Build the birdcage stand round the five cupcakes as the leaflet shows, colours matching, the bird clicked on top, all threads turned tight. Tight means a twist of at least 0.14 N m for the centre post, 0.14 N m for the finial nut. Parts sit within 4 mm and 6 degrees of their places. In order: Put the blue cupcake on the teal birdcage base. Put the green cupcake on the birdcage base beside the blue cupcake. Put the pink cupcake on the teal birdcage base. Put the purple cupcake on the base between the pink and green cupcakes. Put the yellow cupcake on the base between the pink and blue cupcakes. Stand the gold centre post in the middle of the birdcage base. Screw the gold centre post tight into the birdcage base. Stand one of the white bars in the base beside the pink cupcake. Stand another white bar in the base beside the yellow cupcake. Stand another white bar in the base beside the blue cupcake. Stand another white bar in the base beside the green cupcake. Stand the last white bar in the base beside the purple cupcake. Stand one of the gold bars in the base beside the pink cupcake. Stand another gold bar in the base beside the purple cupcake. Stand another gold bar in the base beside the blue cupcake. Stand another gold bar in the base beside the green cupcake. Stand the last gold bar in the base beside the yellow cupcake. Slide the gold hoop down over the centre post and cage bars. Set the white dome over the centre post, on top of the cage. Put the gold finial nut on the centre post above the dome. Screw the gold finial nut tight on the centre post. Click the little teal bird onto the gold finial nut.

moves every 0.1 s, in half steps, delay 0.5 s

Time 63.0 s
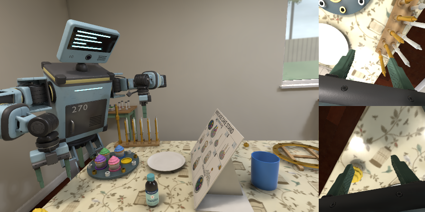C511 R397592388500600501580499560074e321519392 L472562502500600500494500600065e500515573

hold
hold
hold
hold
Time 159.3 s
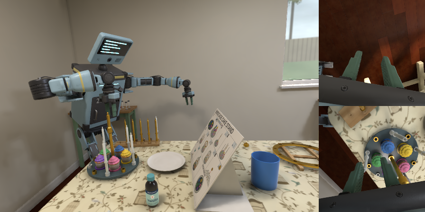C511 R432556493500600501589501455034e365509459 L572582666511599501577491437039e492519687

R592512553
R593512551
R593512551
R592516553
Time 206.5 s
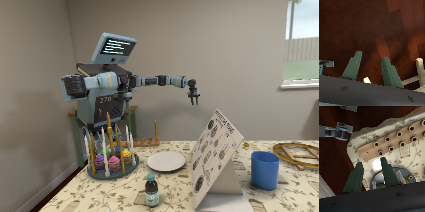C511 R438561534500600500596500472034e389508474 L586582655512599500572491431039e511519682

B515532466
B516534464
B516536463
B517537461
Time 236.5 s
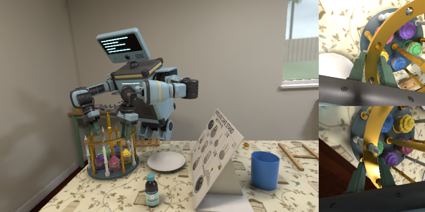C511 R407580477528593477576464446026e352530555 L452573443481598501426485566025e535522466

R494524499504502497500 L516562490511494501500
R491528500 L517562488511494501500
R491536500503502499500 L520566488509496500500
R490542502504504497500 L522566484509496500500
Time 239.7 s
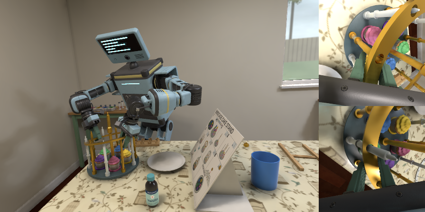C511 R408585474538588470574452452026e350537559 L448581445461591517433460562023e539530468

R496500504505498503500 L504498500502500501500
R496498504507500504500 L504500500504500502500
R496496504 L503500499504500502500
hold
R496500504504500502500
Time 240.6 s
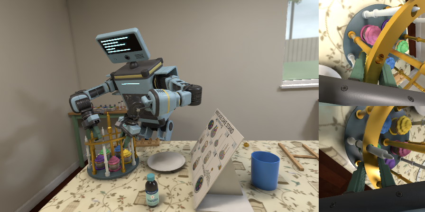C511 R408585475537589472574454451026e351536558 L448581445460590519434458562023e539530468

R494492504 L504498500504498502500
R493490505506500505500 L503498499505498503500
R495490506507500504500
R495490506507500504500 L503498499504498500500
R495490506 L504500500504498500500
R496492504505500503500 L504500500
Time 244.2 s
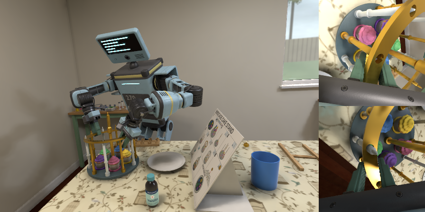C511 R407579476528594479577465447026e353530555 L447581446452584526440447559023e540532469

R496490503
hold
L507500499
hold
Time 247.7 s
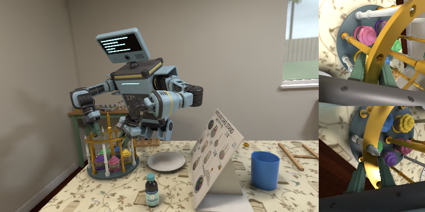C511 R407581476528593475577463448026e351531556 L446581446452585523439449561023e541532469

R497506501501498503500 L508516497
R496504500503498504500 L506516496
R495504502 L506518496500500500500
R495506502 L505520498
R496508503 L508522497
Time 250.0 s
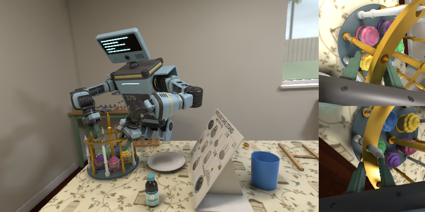C511 R406583476526594477578465448026e352532556 L447584446452585523439449561040e541533470

L514476503494492486500
L506486501
L502496501499500497500
L500500500
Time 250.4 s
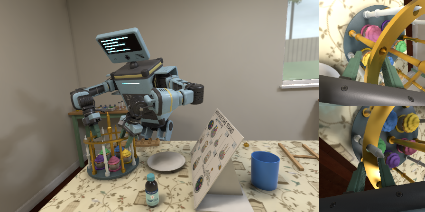C511 R406583476526594477578466448026e352531556 L450578445460590515430459559040e542528469

L500500500500500500460
hold
hold
hold
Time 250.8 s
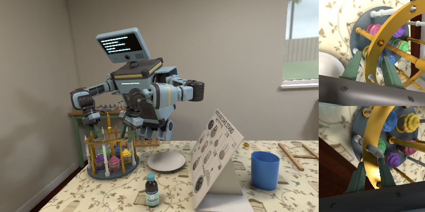C511 R406583476526594477578465448026e352531556 L452575445465593511426466558040e542525469

hold
hold
hold
hold
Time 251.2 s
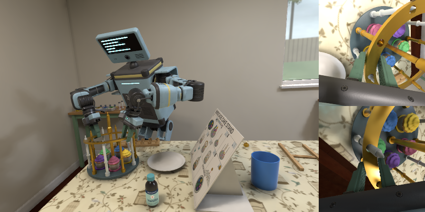C511 R406583476526594477578465448026e352531556 L452575445466593511426466558025e542525469

R500500500503500499500 L500502500503500499500
R502500501505500498500 L500504500504500496500
R502500501506500496500 L502506501507500495500
R503500499507500495500 L502508501507500495500
R503500499507500495500 L503510499507500495500
R503500499507502495500 L503512499505498494500
R502502501507502495500 L502514501506498492500
R502502501507502495500 L502516501509498491500
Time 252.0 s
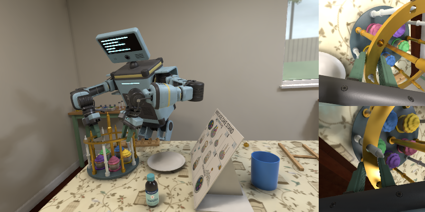C511 R406583476527594478578466447026e353531555 L452575445466593513426465558025e541526469

R501500498509502496500 L503516499509498491500
R501500498509502496500 L504520500506496492500
R501502498 L504524500
R501506498504504497500 L504528502
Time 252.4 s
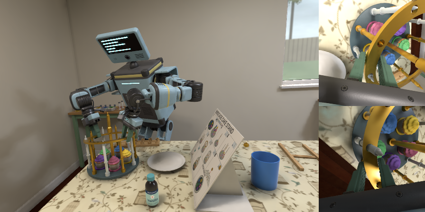C511 R407583476529594482577466447026e354532554 L453575445468593516426464557025e540526468

L502534501
R501506498 L502538501504496493500
R499506497 L503538499
L504534500
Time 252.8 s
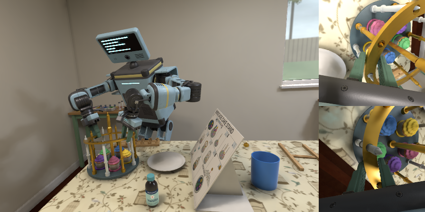C511 R407583476532594486577466446026e355532553 L453575445470593520426464556025e538526468

R500502496 L503532499
R498500495 L501528498
R499500497 L500526500
R502500496 L502526501
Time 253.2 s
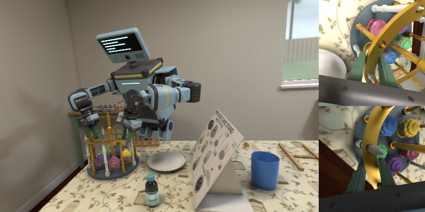C511 R407584477532594487577466445026e355533553 L453577445471593521426464556026e538527468

R502502496 L503528499
R500502496 L500530500
R500502496 L500528500
R502502496 L502524501
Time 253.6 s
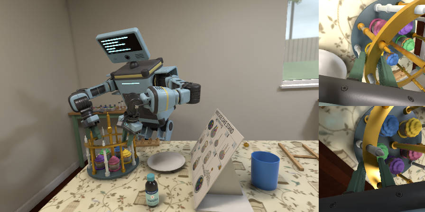C511 R407586477532594488576467444026e356533553 L453580445471593522425464555025e537528468

R501502498 L500528500
L500530500
R499500497 L500528500
R500500496
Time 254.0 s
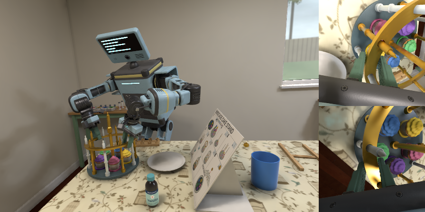C511 R407587477532594488576467444026e356534553 L453583445471593522424464554025e537529468

hold
hold
hold
hold
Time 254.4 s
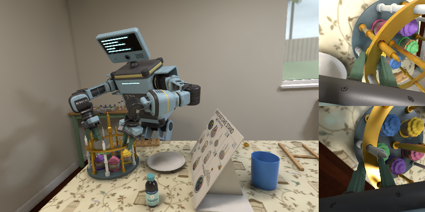C511 R407587477532594488576467444026e356534553 L453585445471593522424463554025e537530468

R501506498 L500518500
R501514498 L500526500
R501518498 L499532502
R500518496497500496500 L500534500
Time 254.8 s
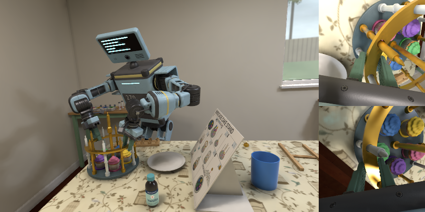C511 R407587476532594488576467444026e356534553 L453586445471593522424464554025e537530468

R499518497497500496500 L500536500e496506500
R499518497496502494500 L500536500
R502516496 L502532501
R501516498 L502532501
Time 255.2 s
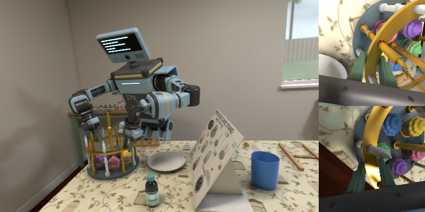C511 R407590476532594487576466444026e356535553 L453588445472593521424464554025e537531468

R501518498 L500536500
R499518497 L498534499
L498528499
R499504497
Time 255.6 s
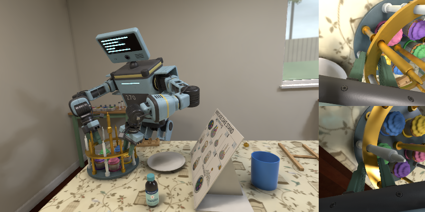C511 R407593476534593486575464444026e356537554 L453592445472593522424464554025e537532468

hold
hold
R499502497 L500510500
R499502497498500499510 L500506500496502498510
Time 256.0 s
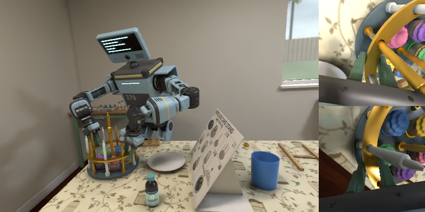C511 R407597476535593486575464444026e357540555 L453596445471593522423464553025e536533468

hold
L498502499498500499500
hold
hold
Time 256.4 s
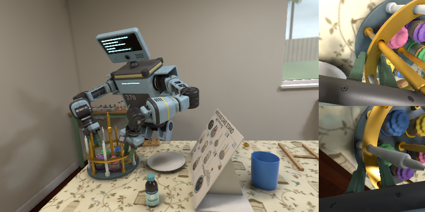C511 R407597476535593486575464444026e357540555 L453596445471593522424464553025e536534468

L500500500
hold
hold
hold
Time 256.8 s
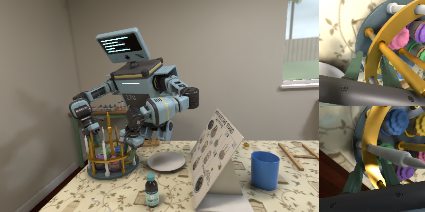C511 R407597476535592485574463445036e356540555 L453597445472594521423465554035e536534468

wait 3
R499484502 L500482500
R499464502 L500462500
R500444500 L500444500
R500436500 L500436500
R498422499 L500422500e503468495
R500414500 L498414499e503462495
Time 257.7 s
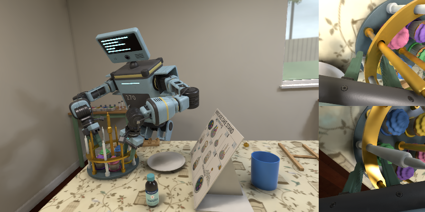C511 R407596476535592485574463444036e356539555 L453595445472594521423465554035e536533468

R500420500 L498422499
R500442500 L499442502
R500470500 L499470502
L500490500
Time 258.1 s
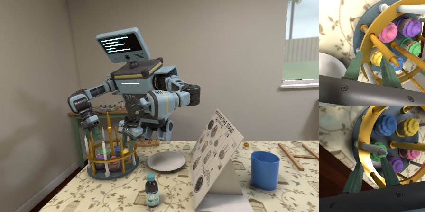C511 R407584476535592485574463444036e354535555 L453584445472594521423466554035e537530468

hold
hold
L494482495
L488466489500496500504
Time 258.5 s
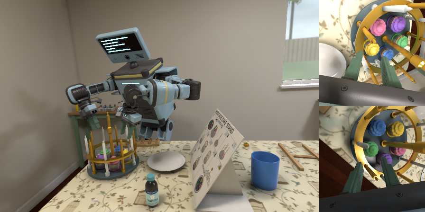C511 R407569476535592485574463444036e353526554 L453569445472594520423466554035e537523467

L487474487495478493500
L492492485490460484500
L494500486490450479500
L494502486491448478500e477482493
L494506486494446477500
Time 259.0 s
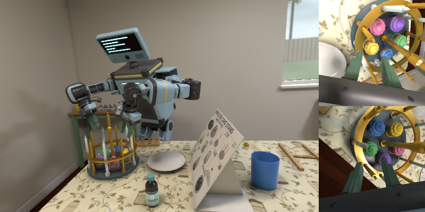C511 R407569476535592485574463444036e353526554 L453567445473594521423466554035e537523467

L493506487496446478500
L493506487498446477500
L493508487498452477500
L495506493498470486500
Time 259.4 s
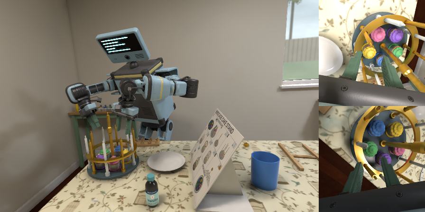C511 R407569476535592485574463444036e353526554 L451564442478597510409476535039e533520465

L496502498500488496500
hold
hold
L501518503497502501494
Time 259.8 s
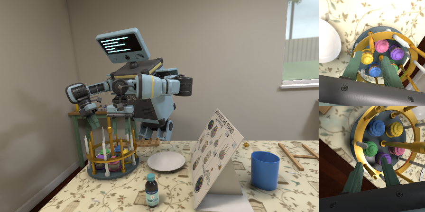C511 R407569476535592485574463444036e353526554 L449565439493600501400493497039e525518464

L500536504494502504500
L500546504
L501544503e504512502
L499544502
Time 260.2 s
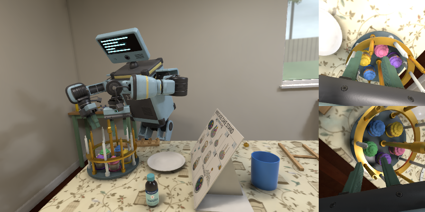C511 R407569476535592485574463444036e353526554 L448566438500600500402500483039e521517463

L500538500
L500526500
hold
hold
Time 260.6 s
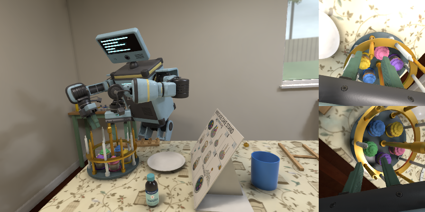C511 R407569476535592485574463444036e353526554 L448572439498600497401498484039e523520463

L500498500500500500466
hold
L500500500
hold
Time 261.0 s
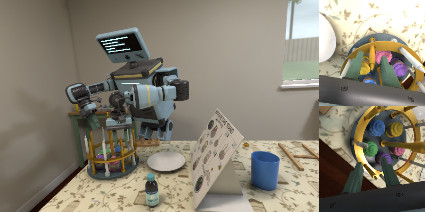C511 R407569476535592485574463444036e353526554 L448580439498600498401498483033e523523464

hold
hold
L498500499504500497500
L496500496504498496500
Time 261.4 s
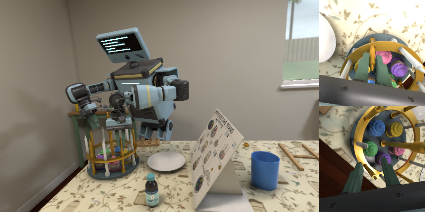C511 R407569476535592485574463444036e353526554 L448580439498600498401498483011e523523464

L494502495505498494500
L494502495505500494522
L497502496
hold
hold
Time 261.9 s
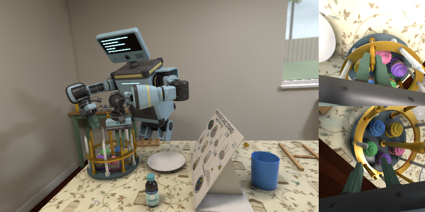C511 R407569476535592485574463444036e353526554 L448580438498600499401498483010e522523464

hold
hold
hold
hold
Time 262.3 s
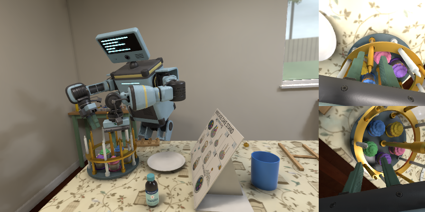C511 R407569476535592485574463444036e353526554 L447580438502600502401502483032e518523463

hold
R492478507 L500474500
R478462516500500500520 L500446500
R452466534501506503500 L499420502
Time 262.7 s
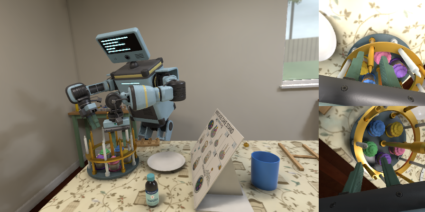C511 R407569476535592485574463444036e353526554 L447580438502600501401502483032e518523463

R426488552504514506500 L504416506
R414502564503516508500e438490569 L514438516e518470500
R410512567504516506500e441494576 L524470523e527482500
R410514567505514507500 L519490516503498499500
R410514567505514507500 L506496505
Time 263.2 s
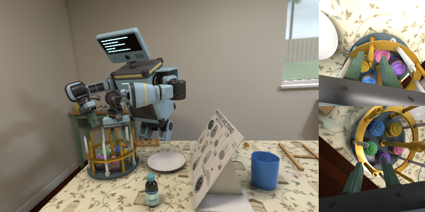C511 R404564479535592485574463444044e349524557 L447573438502600501401502483032e519519463

R410514567505514507500
R410514567504514504500
R410514567504514504500
R410514567505514507500
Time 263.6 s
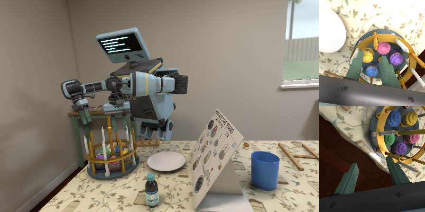C511 R388564490529594483569467436056e339522569 L450562441502600501401502483032e522515463

R410514567505514507500e480490580
R410514567506516505500
R409512568506516505500
R409514568506514505500
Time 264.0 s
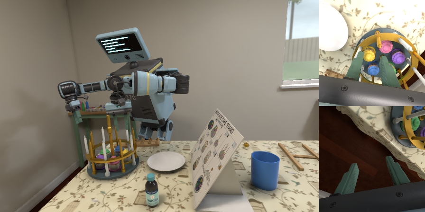C511 R366568506523596483562473427056e328523591 L451561441502600502402502483032e523515463

R412514568506514505500
R412514568506514505500
R410512567506514505500
R410512567506516505500
